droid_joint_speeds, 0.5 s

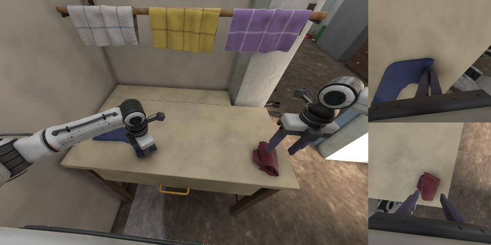R joints 90 62 -100 105 88 -81 -137, 443 -320 888, 0 1 -100, 0 -100 -1, 71. L joints 51 41 -67 106 55 -95 12, 439 206 800, 8 8 -99, -72 -69 -11, 7. Torso joints 373. Base. Head 6 49. Camera 148 8 1339, 66 7 -75, 10 -100 0

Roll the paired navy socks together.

[0.00, 0.00, 0.00, 0.00, 0.00, 0.00, 0.00, 0.45, 0.08, 0.04, 0.24, -0.42, 0.59, -0.03, -0.45, 0.95, 0.000, 0.000, 0.000, 0.000, 0.00, 0.00]
